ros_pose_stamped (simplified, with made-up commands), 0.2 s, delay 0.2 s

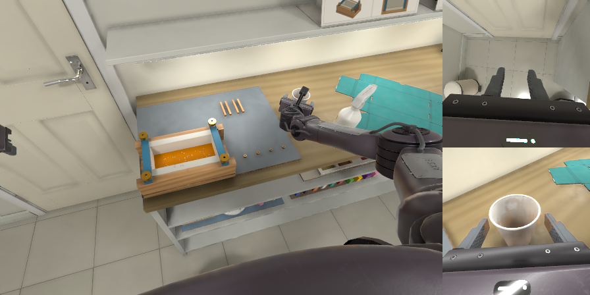R 694 -518 45, 69 -63 -34, -67 -74 0, 96. L 532 386 258, 43 25 -87, 2 -96 -26, 39. Base. Head -16 54. Camera 127 -20 653, 56 -16 -81, -28 -96 0
right_pose: {position: {x: 0.6937, y: -0.5175, z: 0.0451}, orientation: {x: 0.765, y: -0.296, z: 0.534, w: 0.206}}
right_gripper: {position: 0.0959}
left_pose: {position: {x: 0.5317, y: 0.3857, z: 0.2577}, orientation: {x: -0.967, y: 0.018, z: -0.218, w: 0.131}}
left_gripper: {position: 0.0390}
base: {forward: 0.0000, left: 0.0000, turn_left: 0.000}
head: {pan: -0.280, tilt: 0.939}

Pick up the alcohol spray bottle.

right_pose: {position: {x: 0.6585, y: -0.4856, z: 0.0620}, orientation: {x: 0.764, y: -0.297, z: 0.535, w: 0.206}}
left_pose: {position: {x: 0.5314, y: 0.3856, z: 0.2579}, orientation: {x: -0.967, y: 0.018, z: -0.218, w: 0.131}}
base: {forward: 0.0001, left: -0.0002, turn_left: 0.000}
